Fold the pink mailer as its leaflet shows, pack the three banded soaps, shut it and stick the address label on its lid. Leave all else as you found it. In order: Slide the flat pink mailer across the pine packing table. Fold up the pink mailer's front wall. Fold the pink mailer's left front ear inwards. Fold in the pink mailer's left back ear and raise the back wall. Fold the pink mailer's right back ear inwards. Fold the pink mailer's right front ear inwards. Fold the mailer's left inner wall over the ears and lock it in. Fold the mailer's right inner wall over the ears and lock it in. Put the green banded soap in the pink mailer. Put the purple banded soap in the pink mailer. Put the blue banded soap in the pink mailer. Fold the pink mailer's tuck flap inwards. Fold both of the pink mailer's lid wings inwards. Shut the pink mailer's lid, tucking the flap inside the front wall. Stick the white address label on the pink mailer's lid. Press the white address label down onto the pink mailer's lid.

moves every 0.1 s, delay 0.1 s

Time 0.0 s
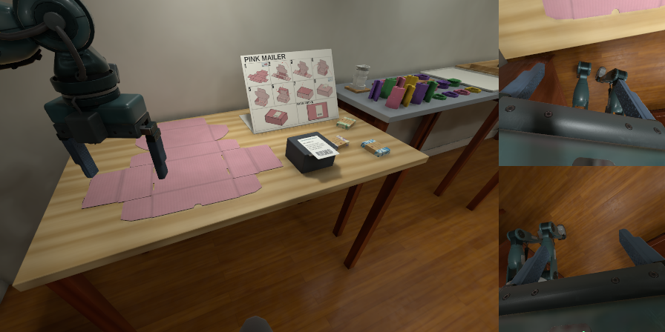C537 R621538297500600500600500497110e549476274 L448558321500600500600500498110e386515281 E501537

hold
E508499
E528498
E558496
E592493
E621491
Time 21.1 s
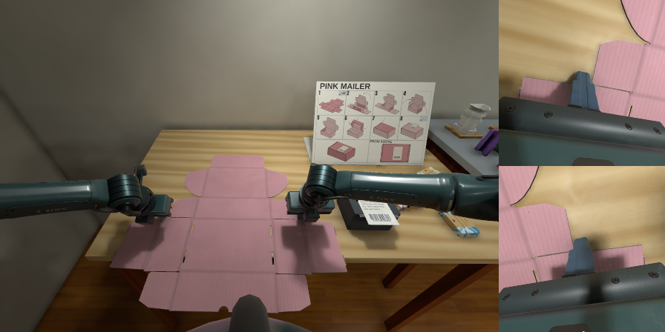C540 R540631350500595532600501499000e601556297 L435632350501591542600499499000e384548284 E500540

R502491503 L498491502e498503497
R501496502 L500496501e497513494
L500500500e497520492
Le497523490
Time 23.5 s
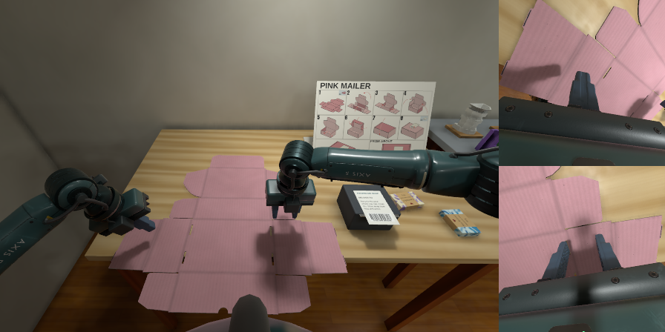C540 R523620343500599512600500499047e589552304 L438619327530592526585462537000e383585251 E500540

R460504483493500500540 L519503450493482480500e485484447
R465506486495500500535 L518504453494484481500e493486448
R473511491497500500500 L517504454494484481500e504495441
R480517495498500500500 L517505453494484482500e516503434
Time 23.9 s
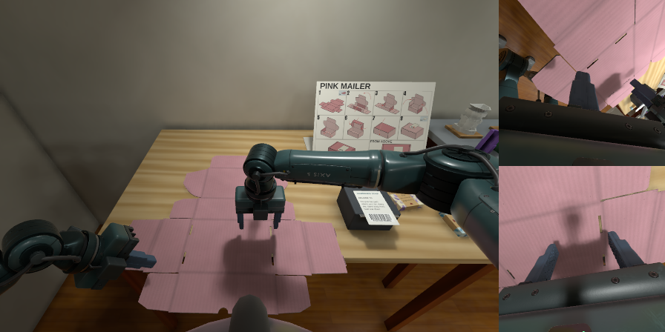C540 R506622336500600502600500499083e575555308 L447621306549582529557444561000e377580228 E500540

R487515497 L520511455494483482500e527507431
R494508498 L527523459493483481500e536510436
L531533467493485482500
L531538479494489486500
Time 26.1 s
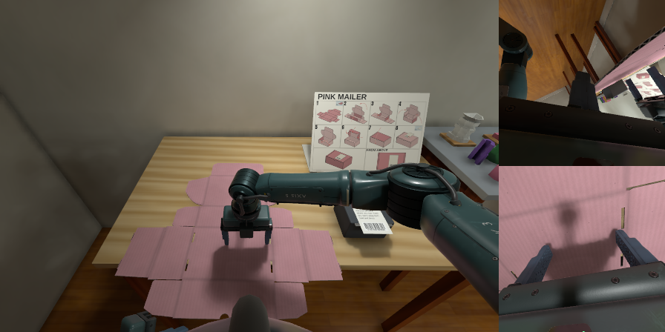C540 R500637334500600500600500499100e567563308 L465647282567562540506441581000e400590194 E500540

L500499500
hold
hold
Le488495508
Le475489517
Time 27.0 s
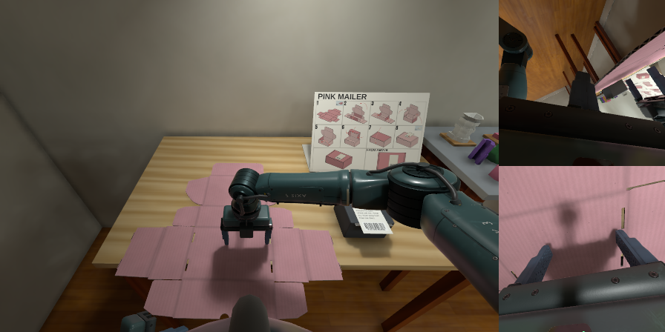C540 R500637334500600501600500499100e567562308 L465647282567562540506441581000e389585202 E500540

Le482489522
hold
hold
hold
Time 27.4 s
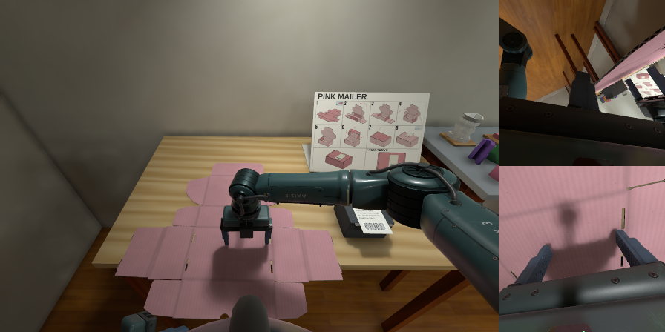C540 R500637334500600500600500499100e567562307 L465647282567562540506441581000e382581210 E500540

hold
R497507501499501500500
R495513501 L500500501
R495514500 L503500507500501500500
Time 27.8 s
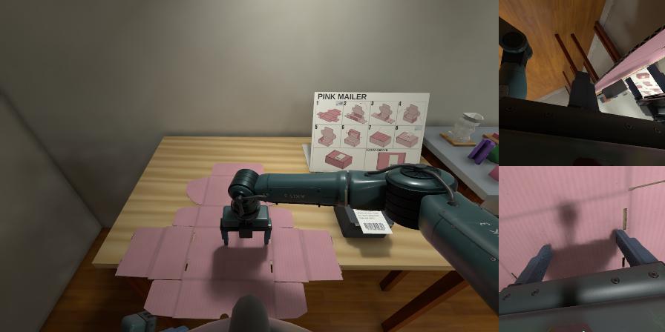C540 R499639334500600500600500498100e566563308 L465647282567562540506441581000e382581211 E500540

R497512500 L506499513500502500500
R499511500 L506490513498503500500
R500514500 L504481510497505500500
R500515500 L502475510495507500500
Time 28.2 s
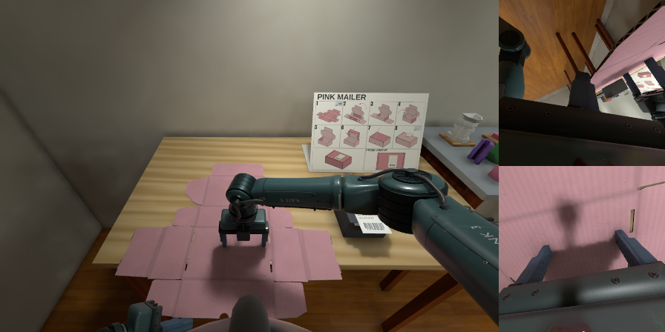C540 R498642335500600500600500498099e564565308 L467644286568563537509443582000e382583214 E500540

L502471514495509500500
L502472519496512502500
L503475523499515505500
L503480526502517507500
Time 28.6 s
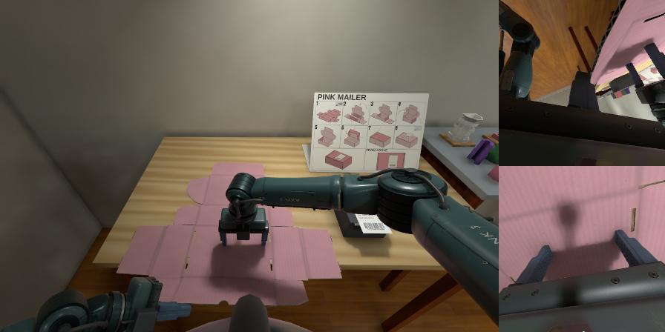C540 R498642336500600501600500498099e564565308 L467634290571568522523449583000e378580225 E500540

L503486527504518507500
L502492527505518508500
L502495526506518508500
L502499525507517508500
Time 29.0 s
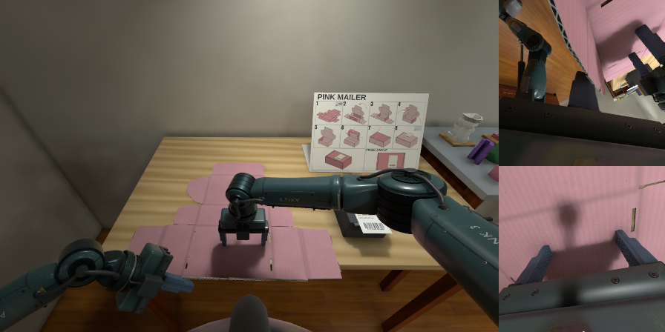C540 R498641336500600501600500498099e563565308 L468628300566574508548449571000e379583239 E500540

L501501524507517508500
L501504523508517508500
L501506523508517507500
L502507525508517507500
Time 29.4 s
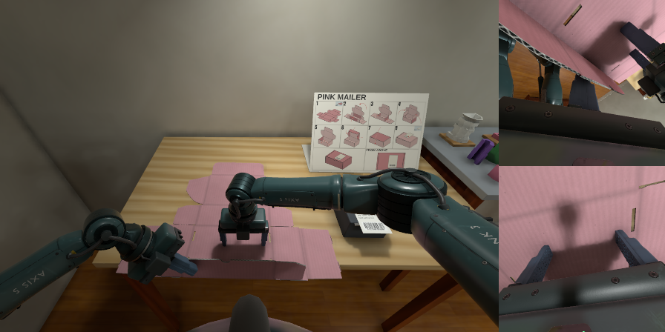C540 R498641336500600501600500498099e563565308 L468628308559581501569449552000e385588252 E500540

L502508527509517506500
L502511527510515504500
L500514524509513503500
L500512515505508502500
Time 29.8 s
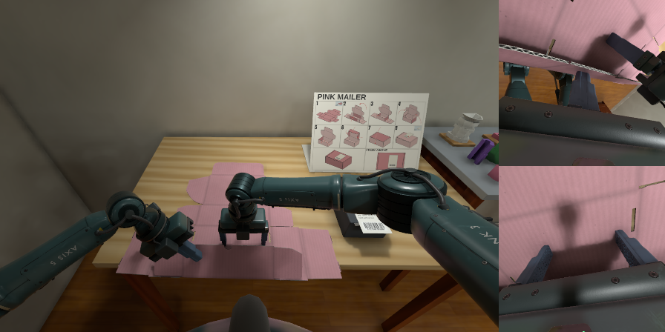C540 R498641336500600501600500498099e563565308 L468632318552585498582450528000e390589262 E500540

L499506507
L496496496
L494486484502499500500
L492482469505499498500
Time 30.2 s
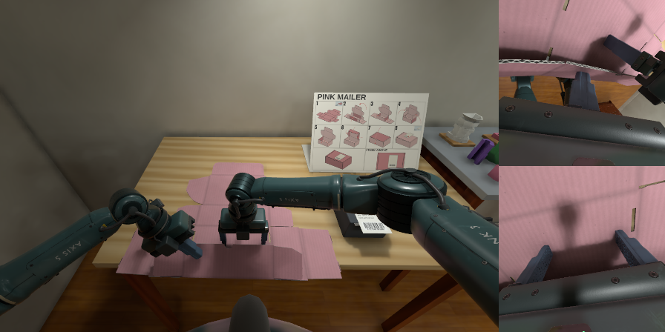C540 R498641336500600501600500498099e563565308 L468630318551586498584450522000e391589264 E500540

L489485458509499496500e467480456
L479496456510503495500
L469508461508509496500
L459517473504514498500
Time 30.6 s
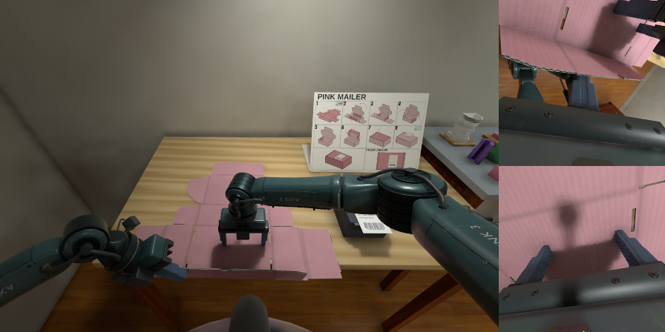C540 R498641336500600501600500497099e563565308 L461626301556583507582444513000e379581248 E500540

L456520486501515499500
L467517510499511500500
L484512531
L498507544
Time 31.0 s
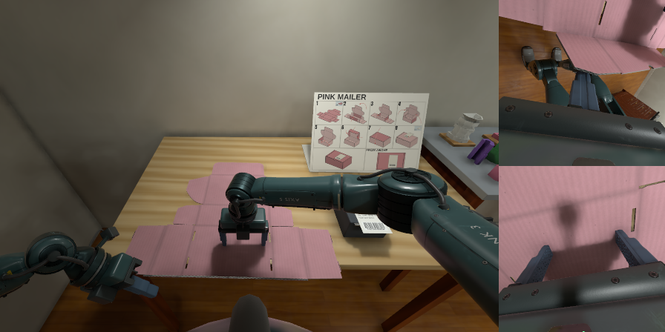C540 R498641336500600501600500498099e563565308 L446633301557582499582442498000e373571242 E500540

L507503547500500502500
L517501544500500504500
L526500537500500506500
L533501523501500507500
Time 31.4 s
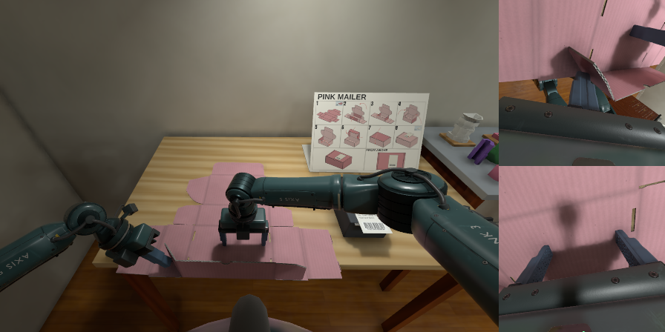C540 R498641336500600501600500497099e563565308 L451634316555584498584445498000e380581252 E500540

L536503508501500507500
L534506492500499505500
L530507483
L526508478500500501500
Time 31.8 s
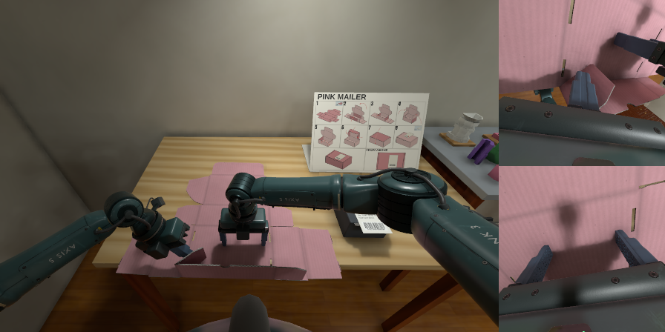C540 R498641336500600501600500497099e563565308 L464635318547588499588453498000e389588262 E500540

L522507480
L513505488
L503502497
L490499509
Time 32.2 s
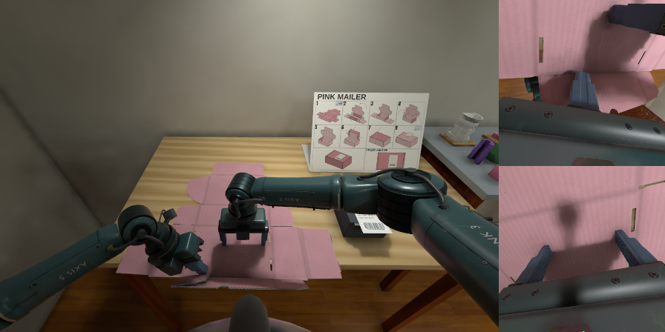C540 R498641336500600501600500498099e563565308 L472637311546589499589454498000e391591261 E500540

L479496521
L468494532500500501500
L462494536500500503500e497490510
L458497538500500508500
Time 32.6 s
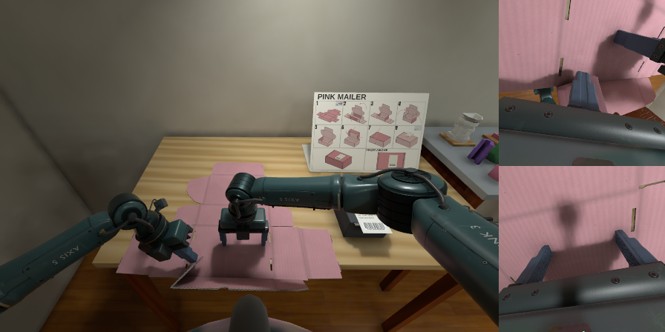C540 R498641336500600501600500498099e563565308 L462635320545589499589455498000e389588263 E500540

L459501536500500514500
L462504536500500518500
L466506538501500519500
L473508542501500520500
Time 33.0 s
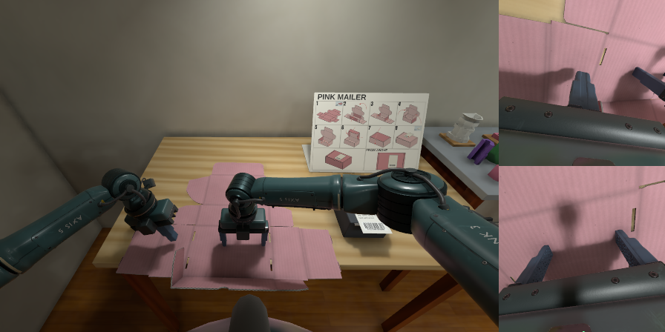C540 R498641336500600501600500498099e563565308 L446635335527596499596473498000e391584271 E500540

L480510545500500520500
L487510544500499518500
L492509537501500514500
L496506522501500508500
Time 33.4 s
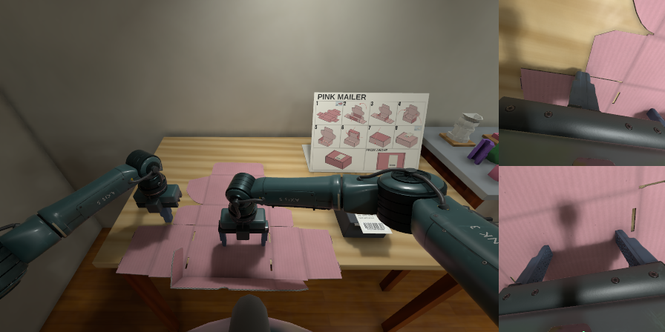C540 R498641336500600501600500498099e563565308 L438639352501600499600499498000e401581285 E500540

hold
L500501502
hold
hold
hold
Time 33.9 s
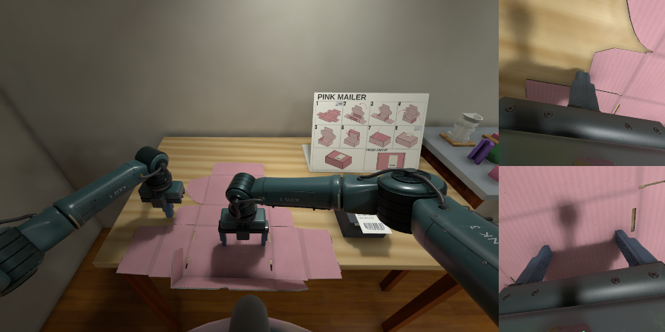C540 R498641336500600501600500498099e563565308 L437639356497600500600503498000e406579289 E500540

L500503502
L500504502
L500503502
hold
hold
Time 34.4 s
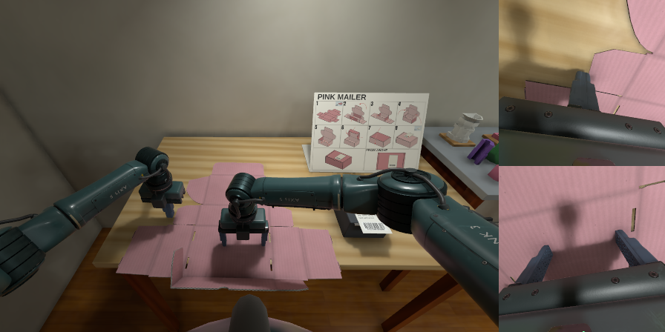C540 R498641336500600501600500498099e563565308 L437640356497600500600503498000e406580289 E500540

L499505503
L498510504
L497512504500501501500
L497511503
L500507502
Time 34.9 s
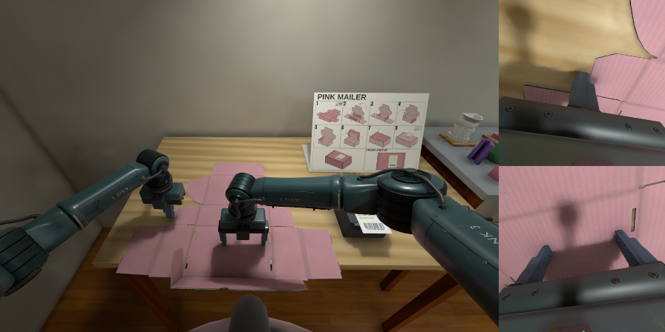C540 R498641336500600501600500498099e563565308 L436642357496600500600504497000e407580290 E500540

L503506502
L505506502
L507505502
L507501501500500499500
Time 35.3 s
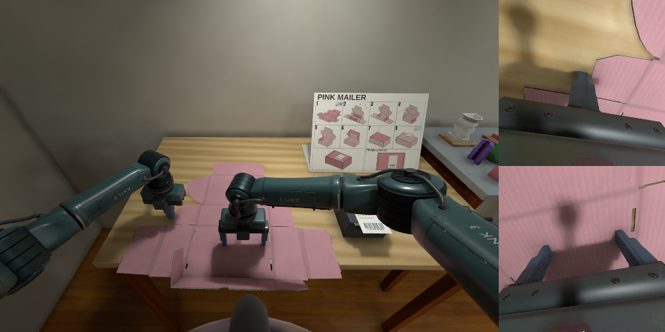C540 R498642336500600501600500497099e563565308 L436643357495600500600505497000e408580291 E500540

L507497501
L504492501e500501499
L505489501
L507488501
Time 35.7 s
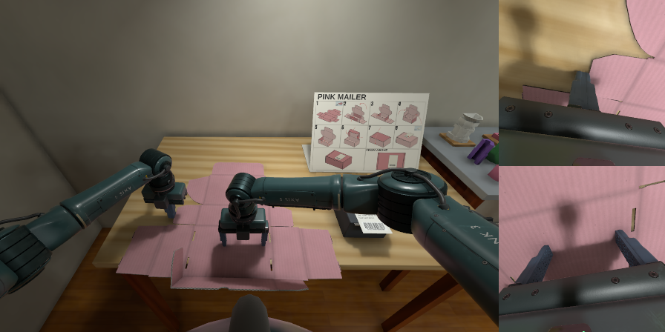C540 R498642336500600501600500498099e563565308 L438641357495600500600505497000e408580290 E500540

L509487501500500498500
L515486501500500493500
L521486501499501487500
L525490500499501482500
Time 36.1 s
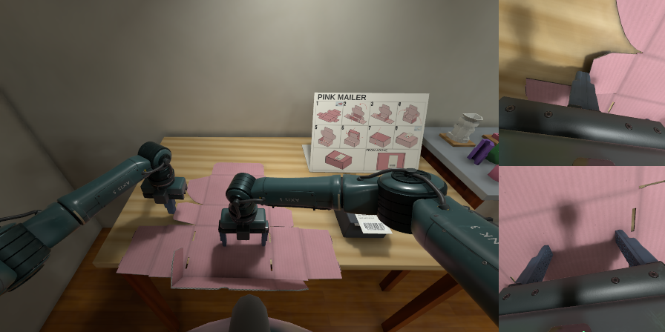C540 R498642336500600501600500497099e563565308 L439636357497600500600503498000e407579291 E500540

L528496500499501479500
L530501499499501478500
L527500500499500480500
L528497500499500480500
